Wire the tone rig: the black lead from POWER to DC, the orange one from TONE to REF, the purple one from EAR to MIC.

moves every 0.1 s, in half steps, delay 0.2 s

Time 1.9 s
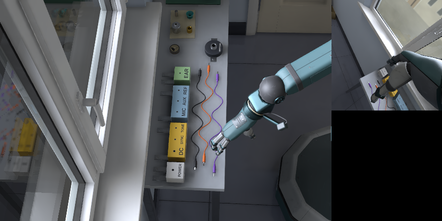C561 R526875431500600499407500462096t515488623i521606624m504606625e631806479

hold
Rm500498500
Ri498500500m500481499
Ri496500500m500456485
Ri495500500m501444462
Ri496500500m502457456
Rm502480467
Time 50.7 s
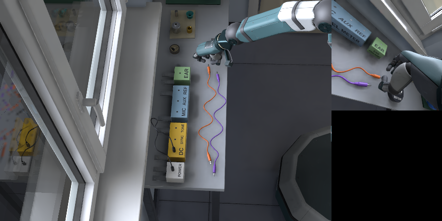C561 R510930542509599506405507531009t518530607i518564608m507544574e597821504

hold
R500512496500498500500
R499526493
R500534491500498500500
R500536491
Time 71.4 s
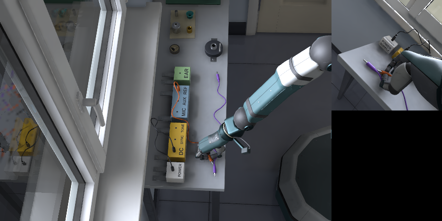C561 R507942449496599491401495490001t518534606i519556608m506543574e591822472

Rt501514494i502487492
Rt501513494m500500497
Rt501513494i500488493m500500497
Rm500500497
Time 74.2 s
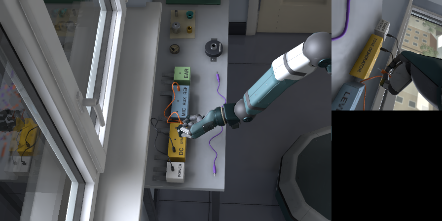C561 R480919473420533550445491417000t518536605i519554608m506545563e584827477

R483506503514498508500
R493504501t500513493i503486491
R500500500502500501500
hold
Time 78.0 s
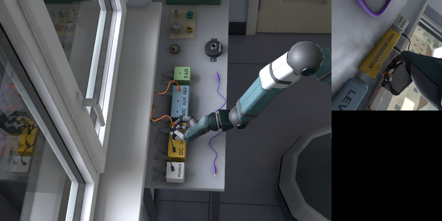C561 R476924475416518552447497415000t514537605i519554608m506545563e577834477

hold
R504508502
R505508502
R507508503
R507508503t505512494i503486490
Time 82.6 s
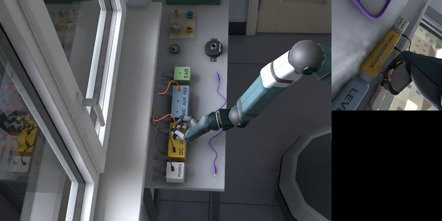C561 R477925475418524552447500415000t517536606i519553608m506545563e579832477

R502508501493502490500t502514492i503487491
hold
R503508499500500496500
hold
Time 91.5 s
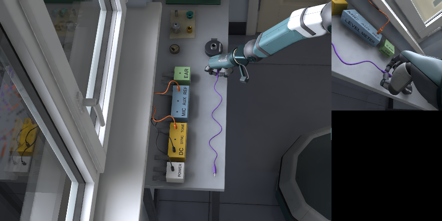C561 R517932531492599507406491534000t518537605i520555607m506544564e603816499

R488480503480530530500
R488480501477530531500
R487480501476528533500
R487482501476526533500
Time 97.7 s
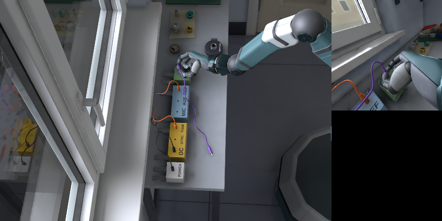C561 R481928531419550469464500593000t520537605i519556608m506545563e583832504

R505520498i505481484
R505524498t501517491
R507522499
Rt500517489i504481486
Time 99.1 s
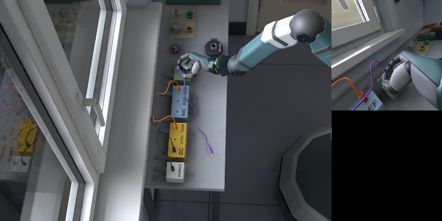C561 R481929531420550468464500593002t520535605i519559608m506545563e582833504

R506496501m500499507
R516494503t499501500m500500505
R526492501500502500500m500501504
R536486494498502495500
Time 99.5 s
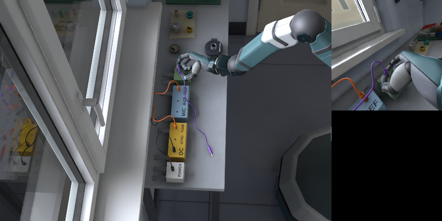C561 R482929531419550469464500593009t518529607i518564608m506543571e583831504

R545482483497500488500
R553476469499496482500
R555474455505490478500
R544476434512480477500
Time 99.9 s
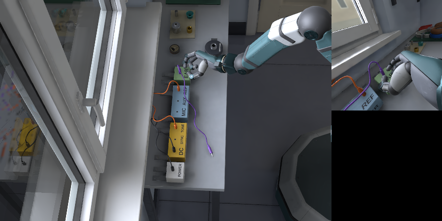C561 R491926529422554468464504593009t518530606i518564608m506544574e591824501

R529480421521470478500
R520482415525464478500
R518484414527462479500
R516488415526462481500
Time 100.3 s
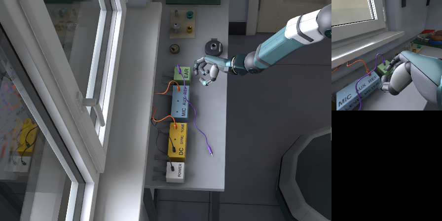C561 R501921515438570464450500586009t518530606i518564608m506544574e601816494

R514492414525462483500
R510498415524460485500
R507504416524460485500
R502512418524460486500
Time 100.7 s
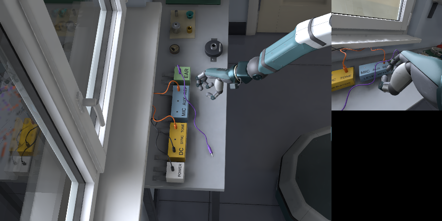C561 R505920497459584465427492568009t518530606i518564608m506544574e607812488

R499518419524460486500
R499522419523460488500
R502522418523458488500
R500520421522460490500
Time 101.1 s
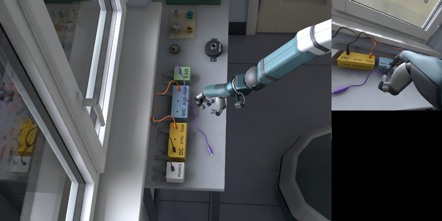C561 R507923481477593472409490541009t518530606i518564608m506544574e605813484

R500520426521462492500
R501518433518466493500
R502516442516470494500
R501510454511478496500
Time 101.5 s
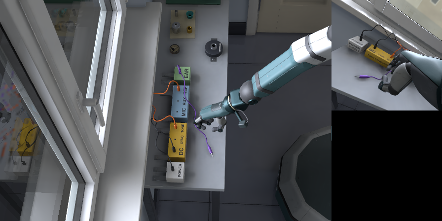C561 R507927467489598482401492515009t518530606i518564608m506544574e602815480

R502508466508484497500
R500504480
hold
R501500498500500500500
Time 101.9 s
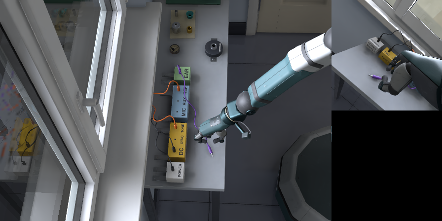C561 R508930458495599491400495495009t518530606i518564608m506544574e600816477

hold
hold
R500514500
R500528500
R498534499
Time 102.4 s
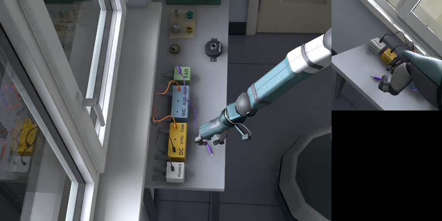C561 R508930457495599491400495495009t518530606i518564608m506544574e599817477

R498536499
R498532499
R500530500
R502524501
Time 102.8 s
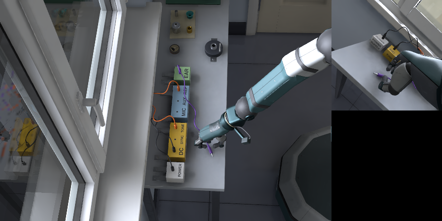C561 R508938457496599491400495495009t518530606i518564608m506544574e594820476

R502518501
hold
hold
hold
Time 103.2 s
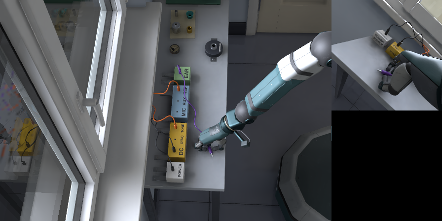C561 R508942457495599491400495495009t518530605i518564608m506544574e592821475

Rt499500502
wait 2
Rt500504501i501495500
hold
Ri501495500
Ri500495500
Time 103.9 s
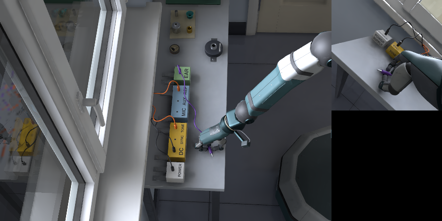C561 R508942457496599491400495495005t518533606i518561608m506544574e592821475

R498506499i500495500
Rt499497501i500495500
Rt500500499i501498499
Rt500506497i501494496m500500498
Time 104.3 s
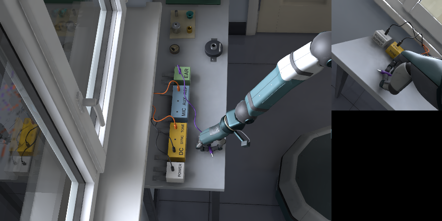C561 R508942457495599491400495495001t518534606i518556608m506544574e591821475

R502506501t501512494i502490493m500500497
Rt501513494i502489493
Rt501513495i502488494m500500497
Rm500500497
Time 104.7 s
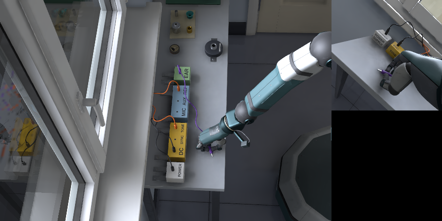C561 R508942457495599491400495495000t518536604i519555607m506544572e591822475

Rm500500497
Rt502512494i501488493m500500497
hold
R502502501m500500497
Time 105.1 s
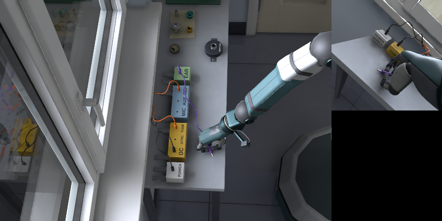C561 R508942457495599491400495495000t517537605i520554607m506544568e591822475

R502484501
R501462503502498501500m500500497
R497446507506494507500
R495444517512488512500
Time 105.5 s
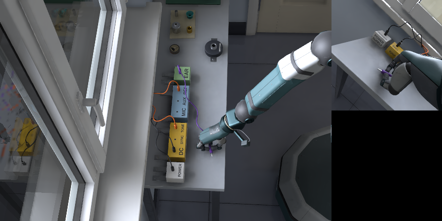C561 R508938457495600491400495495000t518537605i519554607m507544565e594820476

R492454527521482518500m500501499
R491466535526478525500
R489472539530476526500
R489474539532476525500
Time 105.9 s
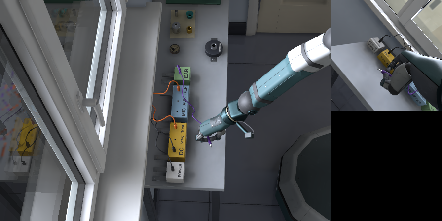C561 R506928463482598503403483480000t518537605i519554607m507545563e601816478

R489474539534478526500
R487476540534480526500
R480482539534482526500
R476486540537484525500
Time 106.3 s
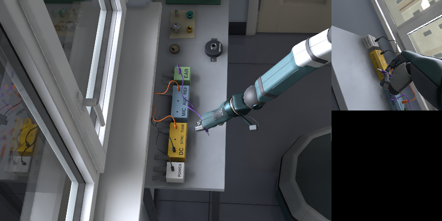C561 R502922472461589522413472459000t518537605i519554607m507545563e603814480

R469492541540486524500
R461498539540488524500
R453502541540488524500
R453502541540490522500
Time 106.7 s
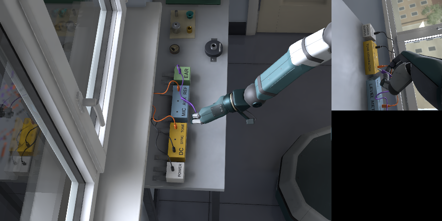C561 R495920481442571540424471441000t518537605i519554608m507545563e598817482

R454504539540492522500
R456506535539494522500
R460508526535496520500
R466508518530496516500
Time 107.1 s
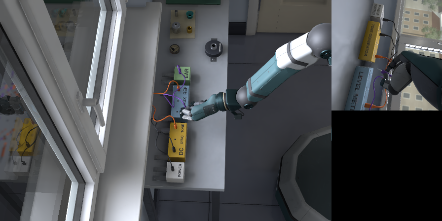C561 R485919488430549552432478430000t518537605i519554608m507545563e590822483

R473508512523498512500
R480506506516498509500
R490504502509498504500
hold
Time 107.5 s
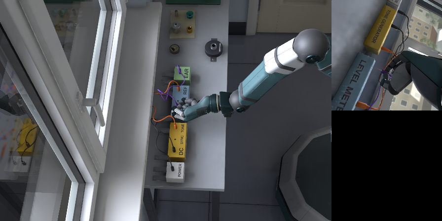C561 R478920492424530558436485425000t518537605i519554608m507545563e582829484

hold
hold
hold
R504508502
R505514502497500501500
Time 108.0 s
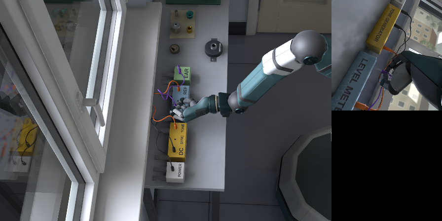C561 R477920492424528559436487424000t518537605i519554608m507545563e580830484

R501514503
R497508501500500500500
R497506501
R497506501
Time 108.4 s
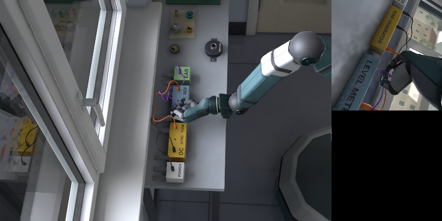C561 R477923493424528559436486424000t518537605i519554608m507545563e579832484

R498506499
R500504500
R503504499
R504506500
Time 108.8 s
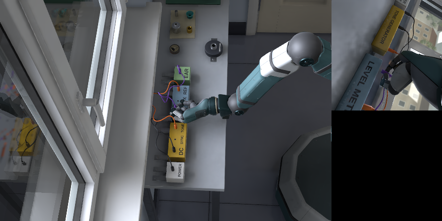C561 R477924493424528559436486424000t518537605i519554608m507545563e578833484

hold
hold
hold
hold
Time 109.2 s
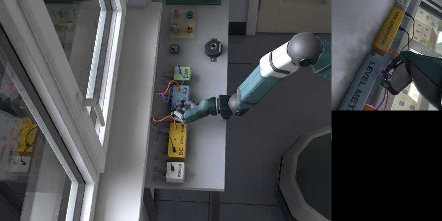C561 R477924492424528559436486424000t518537605i519555608m507545563e578833484

hold
R503502499493500490500
R503502497489502480500
R503502497487502475500
R502504496485504474500
R502504496485504474500
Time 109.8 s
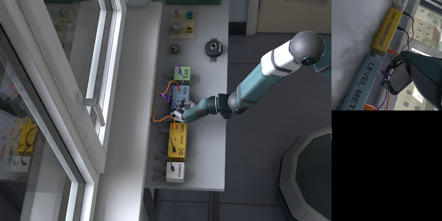C561 R478925492428538558434488426000t518537605i519555608m507545563e581829484

R501504498485506474500
R501506498485506474500
R500506500487506475500
R502506501487506475500
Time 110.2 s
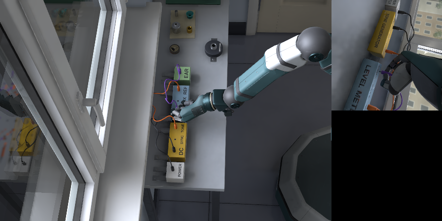C561 R478926492439557555430493429000t517536606i519555608m507545563e585826484

R503506499489506480500
R503506499492504488500
Rt502513493i503485491
hold
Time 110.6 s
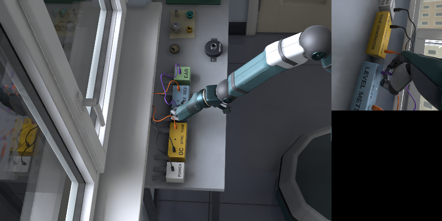C561 R478927492451570553426499433000t517536605i519555608m507545563e586826484

hold
hold
R504508502501500498500t503516491i504483489
R505512504t503520488i504480485
R505518504i505479485
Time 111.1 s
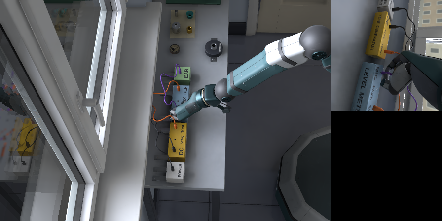C561 R478927492452571552426499433000t517537605i519555608m507545563e586826484

R503522503t503520487
R504522502
hold
hold
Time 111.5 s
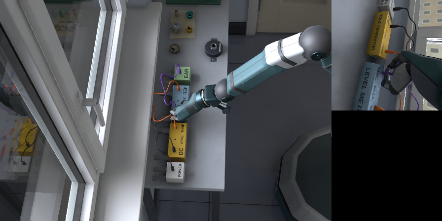C561 R478928492452571552426499433000t515537605i518556609m507545563e585826484

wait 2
R504512502t505517490i504481486
R502508501t504508496i502491492m500499505
R500504500t503497501i500503498m500498508
R500502500t502493503i499508499m500499507
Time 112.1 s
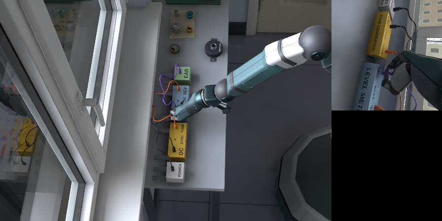C561 R478928492453571552426499433000t515537605i518556609m507544564e585826484

R500502500t503492503i499509500m500500506
Rt501493503m500500504
R499496502t501498499i500502500m499501505
R498494504t500500499m499501505
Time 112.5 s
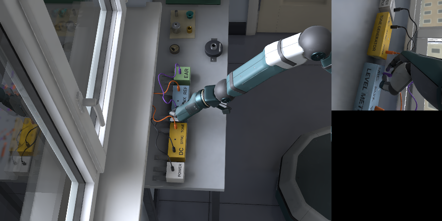C561 R479928491453571552426500433009t518530608i518564608m507543571e585826484

Ri500499500m499501506
R497496501i500499500
R497498501
Ri500499500
